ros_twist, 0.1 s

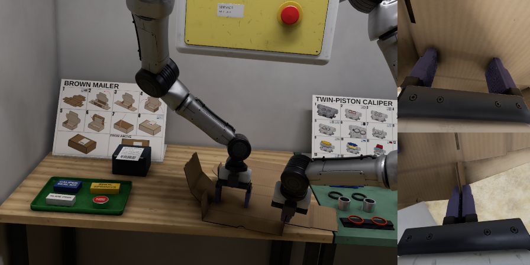R 167 -134 61, 41 5 -91, -8 -99 -9, 2. L 292 25 17, -13 1 -99, -10 -100 0, 80. Base. Camera -938 -27 664, 93 13 -33, 16 -99 6

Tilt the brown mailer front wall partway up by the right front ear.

right_twist: {linear: {x: 0.000, y: 0.000, z: 0.000}, angular: {x: 0.00, y: 0.00, z: 0.00}}
right_gripper: {position: 0.000}
left_twist: {linear: {x: 0.000, y: 0.000, z: 0.000}, angular: {x: 0.00, y: 0.00, z: 0.00}}
left_gripper: {position: 0.080}
cmd_vel: {linear: {x: 0.000, y: 0.000}, angular: {z: 0.00}}
